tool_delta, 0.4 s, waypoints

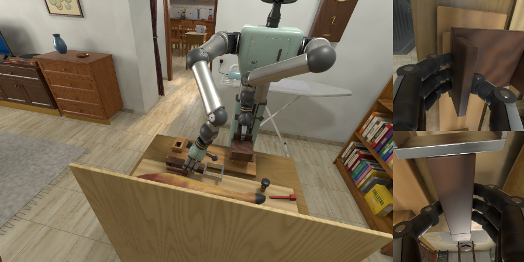R -7 653 618, -32 94 9, -24 1 -97, 34, tips 0 -28 144, 23 24 147, 0 24 147, -23 24 147. L 277 600 781, 2 97 -23, -22 -22 -95, 9, tips 0 12 144, 23 -14 146, 0 -14 146, -23 -15 146. Base. Camera 746, 2 59 81, 100 -4 0

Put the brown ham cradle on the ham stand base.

R500500498500500500485t500525490i500485496m500485496r500485496 L504493508491494499491t500476487i500513495m500514495r500514495 B500500500
